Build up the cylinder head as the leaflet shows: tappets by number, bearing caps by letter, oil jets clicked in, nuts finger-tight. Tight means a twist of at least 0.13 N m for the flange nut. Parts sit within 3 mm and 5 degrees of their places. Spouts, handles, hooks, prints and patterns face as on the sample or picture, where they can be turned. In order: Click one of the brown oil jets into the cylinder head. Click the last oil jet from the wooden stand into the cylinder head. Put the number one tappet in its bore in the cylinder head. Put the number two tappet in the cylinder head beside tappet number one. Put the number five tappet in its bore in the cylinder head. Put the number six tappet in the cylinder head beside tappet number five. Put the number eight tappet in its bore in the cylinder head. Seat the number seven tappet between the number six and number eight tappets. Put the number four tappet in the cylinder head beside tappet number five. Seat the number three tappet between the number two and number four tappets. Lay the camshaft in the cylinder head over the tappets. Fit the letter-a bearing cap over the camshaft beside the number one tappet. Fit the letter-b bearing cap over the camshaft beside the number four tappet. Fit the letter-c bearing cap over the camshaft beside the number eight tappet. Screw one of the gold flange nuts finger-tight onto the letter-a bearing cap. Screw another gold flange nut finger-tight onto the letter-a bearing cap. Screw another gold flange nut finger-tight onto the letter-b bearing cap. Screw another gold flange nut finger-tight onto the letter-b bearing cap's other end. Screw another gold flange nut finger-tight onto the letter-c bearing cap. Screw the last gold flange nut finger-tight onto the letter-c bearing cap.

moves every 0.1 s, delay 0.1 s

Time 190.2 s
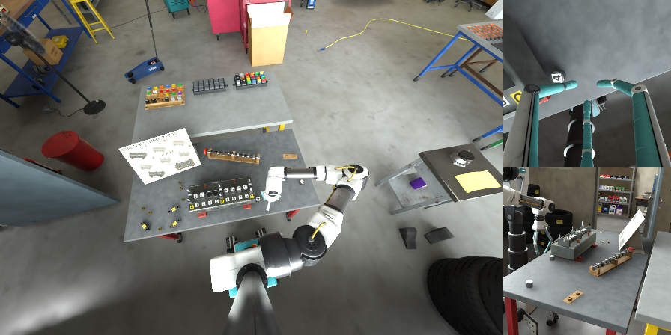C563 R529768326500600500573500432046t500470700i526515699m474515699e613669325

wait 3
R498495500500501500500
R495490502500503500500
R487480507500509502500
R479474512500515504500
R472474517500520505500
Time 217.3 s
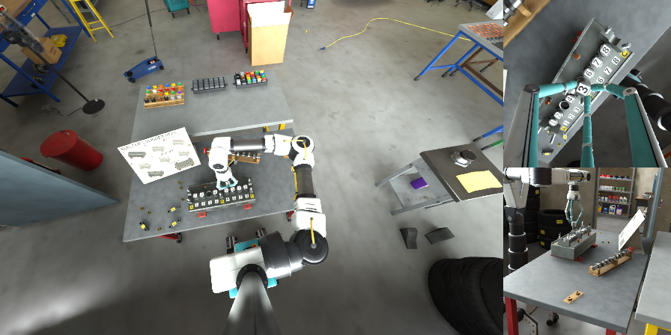C563 R464726339501600500527500404025t500471699i512507698m489507699e554653352

R430525484500506501500
R439534486501505501500
R452536489
R465535492501503501500t500519495i484484492m515485492
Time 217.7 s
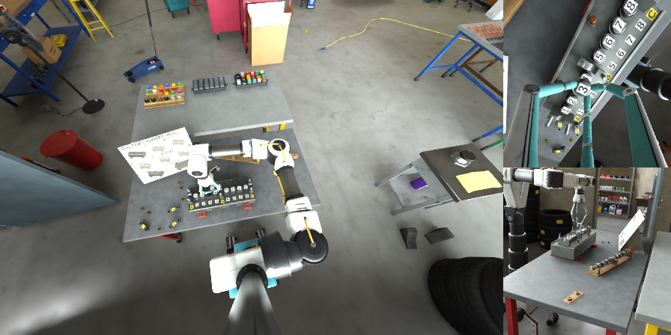C563 R442735335501600500520499402025t500471699i512507698m489507699e531657351

R480527495
R490518497
R497509499
hold
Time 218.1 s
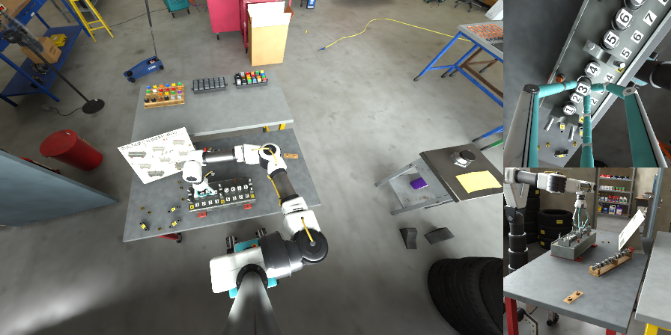C563 R436744333501600500518500402025t500470699i512506698m489506699e523663348

hold
hold
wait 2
Rm514485493
hold
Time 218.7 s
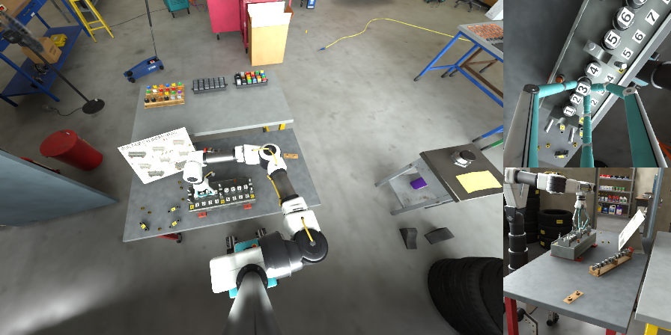C563 R436744334500600500518500402025t500470699i512506698m489506699e523663348

hold
R499501497500501500500i485484493
R499503497500503500500e498500499
R499507496500504500500e499501499
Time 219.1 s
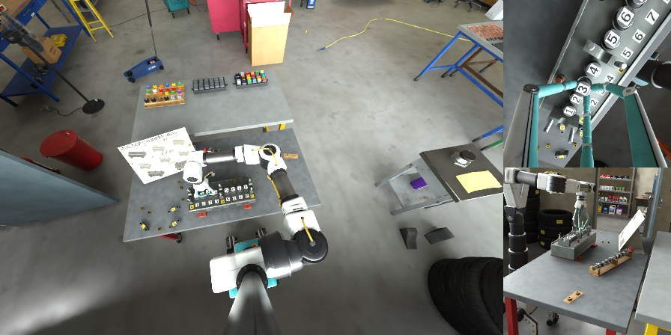C563 R435745333500600500517500402025t500470699i512506699m489506699e523663348

R499510497
R499513497500502500500
R499514498
R499512498m513486493
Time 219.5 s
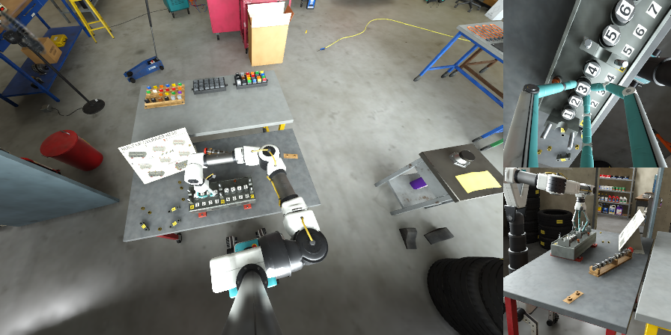C563 R435749333500600500514500401025t500470699i512506699m489506699e522665348

R499509498
hold
R499502499
hold
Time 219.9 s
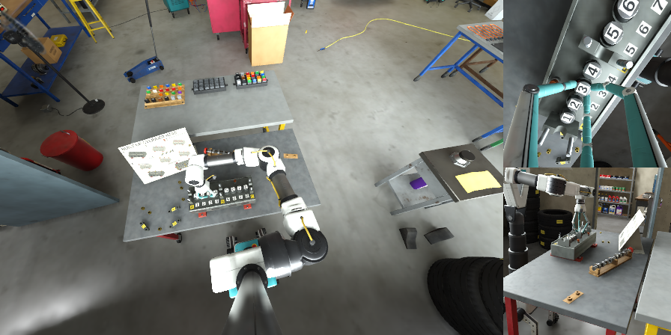C563 R435752333500600500514500401025t500470699i512506699m489506699e522667348

hold
Rt500493500i506503500m495503500
Rt500492500i505503499
Rt500492500m495503499
Ri505503500m496502500
Rt500501501i502502501m500501501
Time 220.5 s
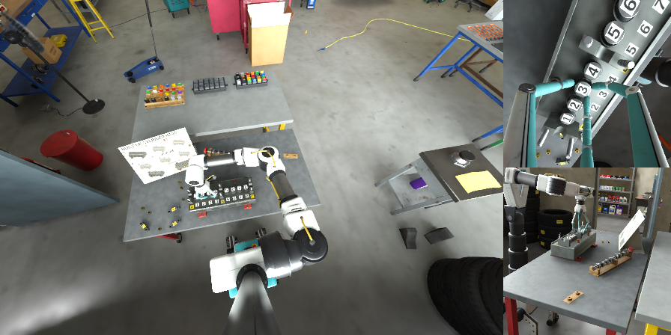C563 R435752333500600500514500401036t500463699i517508698m484508698e522667348

Ri500501501
Rt500503500
hold
Rt500501500
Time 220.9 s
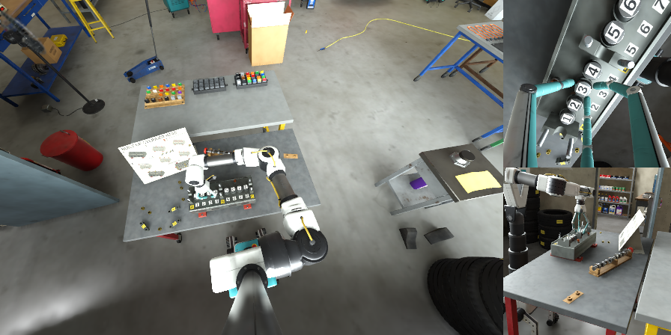C563 R435752333500600500514500401036t500465699i518510699m484509699e522667348

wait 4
R500500498
hold
hold
hold
R499495499
R499490499
R499482501500497500500
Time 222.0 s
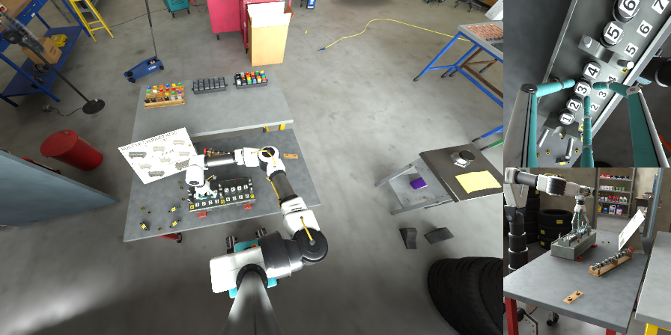C563 R435752333500600500514500401037t500465700i518510699m484509699e522667348

R500475503500493500500
R500468508500485500500
R500464512500476500500
R500465518500465500500
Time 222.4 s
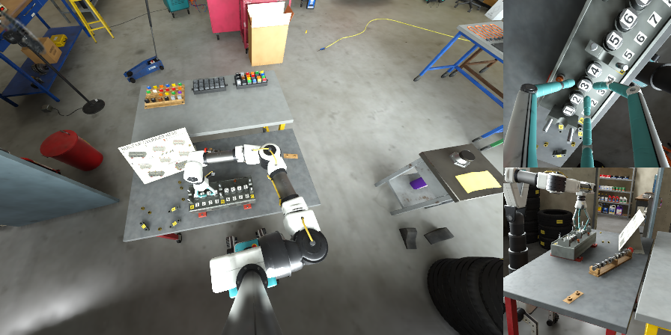C563 R435744334500600500524500403037t500465700i518510699m484509699e523663349

R501468523500456500500
R501472526500450500500
R501474528500449500500
R501478525500452500500
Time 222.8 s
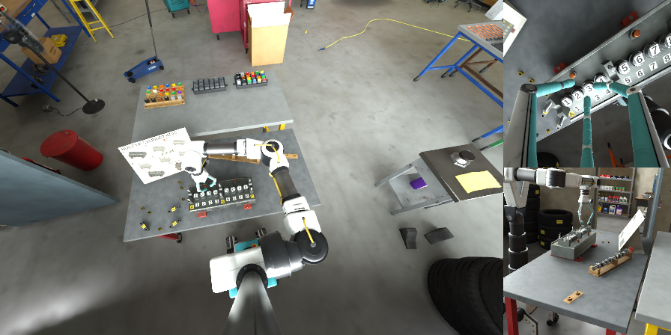C563 R436734342500600500567500426037t500465700i518510699m484509699e524657349

R501482522501458500500
R500486516501468500500
R500490511501477500500
R499494505500487500500
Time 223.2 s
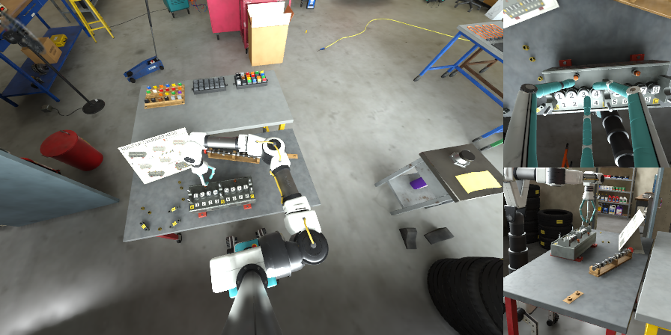C563 R436728350500600500593500463037t500465700i518510699m484509699e525654350

hold
hold
R499499499
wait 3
B501503500
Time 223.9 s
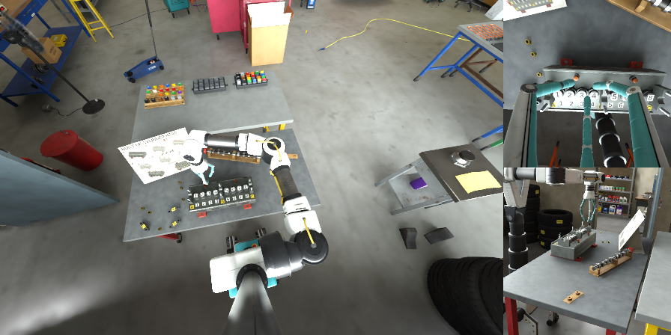C563 R436727351500600500596500470037t500465700i518510699m484509699e525653350

B502512500
B505525500
R495500498 B508539500
B510550500
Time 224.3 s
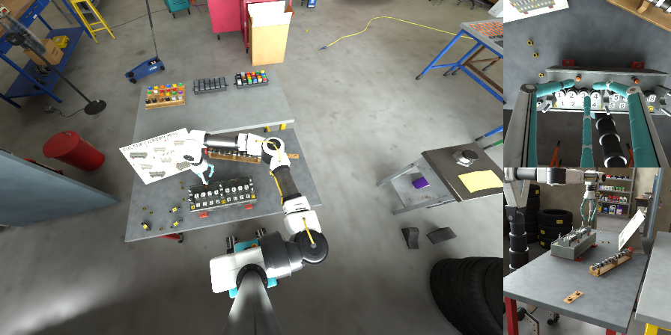C563 R433727350499600500595501470037t500465700i518510699m484509699e520653349

B511558500
B513561500
B513562501
B513560501
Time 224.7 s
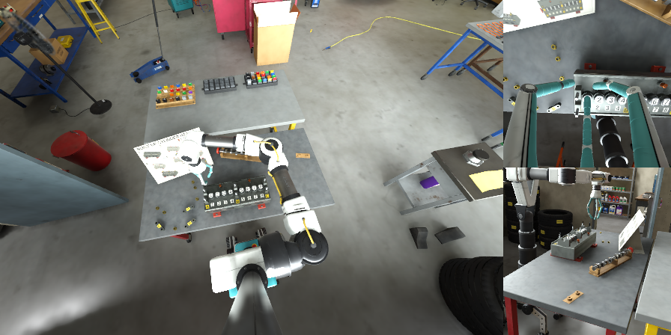C563 R433727350500600500596500470037t500465700i518510699m484509699e520653349

B512555500
B510548500
B508539500
B506528500
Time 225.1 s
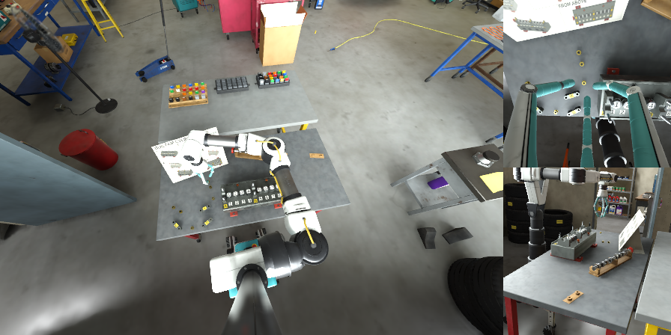C563 R437727351501600500596499470036t500465700i518510699m484509699e527653350

B503514500
hold
hold
hold
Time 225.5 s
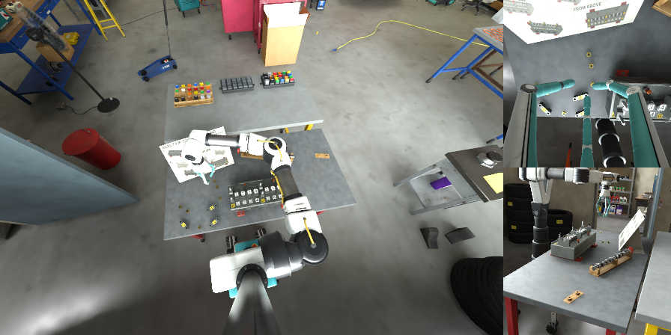C563 R440727351501600500596499470036t500465700i518510699m484509699e531653351

hold
hold
hold
hold
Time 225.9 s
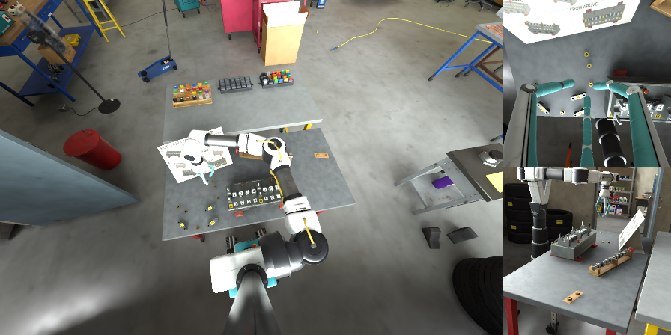C563 R436727351500600500596500470036t500465700i518510699m484509699e525653349

hold
hold
hold
R505501503500497500500t500504500i509506500m489506500
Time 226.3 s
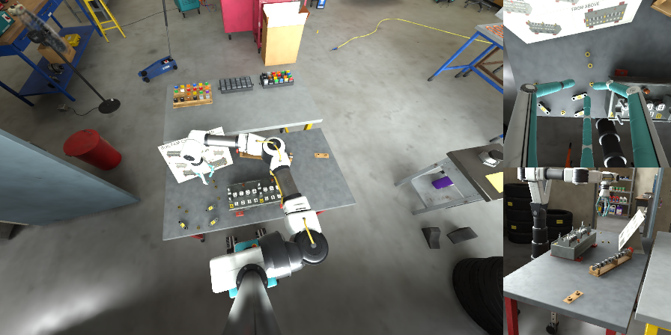C563 R436727351500600500596500470036t500465700i518510699m484509699e525653350

R512504508500493500500t500499500i514509500m484509500
R524508518501486500500t500492500i517510500m481511500
R536512526501479500500t500485500i516509500m483510500
R547516535502472500500t500483500i516509500m484509500
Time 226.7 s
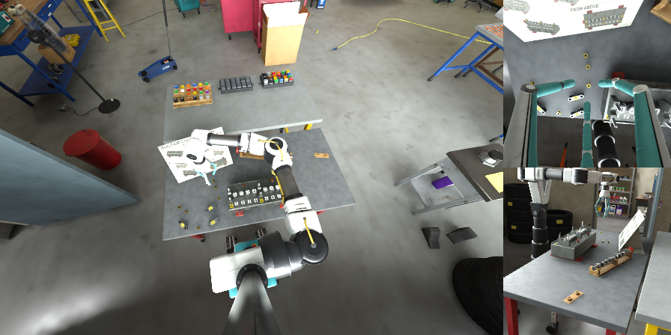C563 R440728354500600500597500477059t500463700i531518699m470518699e529654351

R556519542502468499500t500483500i516509500m484509500
R561521546502465499500t500483500i516509500m485509500
R563521547502464499500t500483500i515509500m485509500
R563522547502463498500t500484500i515509500m485508500
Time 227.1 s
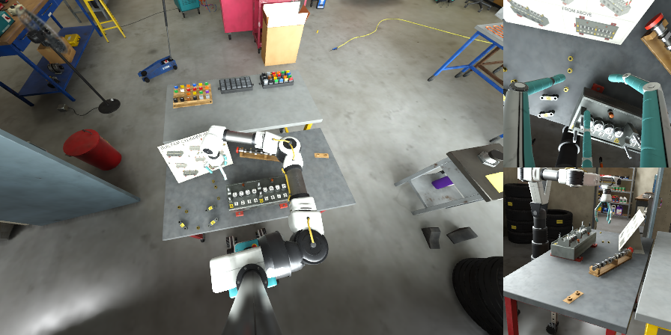C563 R457734367500600502599500511105t500441700i551529699m449529700e545656352

R563522547502463498500
R562522547502463498500i505503500m495503500
R562521547502463498500
R563521548502463498500
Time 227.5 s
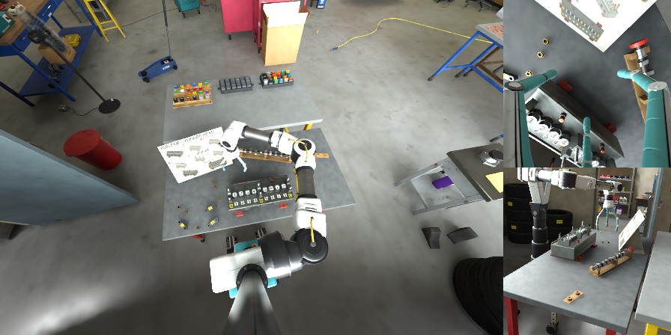C563 R477742383500600504586498550137t500425700i565538699m435537700e561659351

R563521548502463497500
R563521548502463497500
R562521547502464497500
R560522545502465497500
